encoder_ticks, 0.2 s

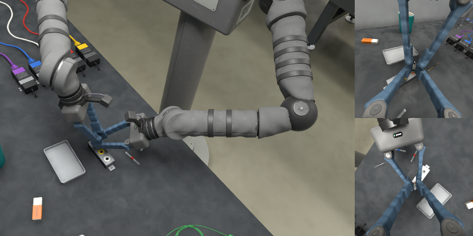R joints 78 11 -86 61 -111 96 -101, 592 26 885, -17 29 -94, 87 50 -1, 13. L joints 61 43 -92 101 -143 17 -158, 590 28 846, 50 -71 -50, -82 -57 0, 6. Camera 1015 421 1732, -58 -23 -78, -55 82 17
2941,2175,1075,2745,786,3141,898,13,2747,2541,1003,3198,418,2244,250,6

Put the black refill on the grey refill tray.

2934,2172,1074,2740,785,3133,897,13,2747,2541,1003,3198,419,2244,250,4
